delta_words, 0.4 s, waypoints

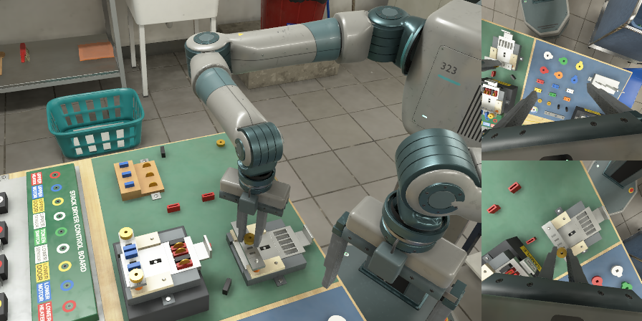R 60 747 602, 0 100 1, 94 0 -35, 24. L 213 551 327, 0 100 0, 74 0 -67, 128. Base. Camera 845, 4 66 75, 100 -5 0

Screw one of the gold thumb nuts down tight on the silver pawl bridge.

R right 17 down 9 near 37 tipnear 1 ccw 12 close 24 L right 0 tipaway 0 B500500500
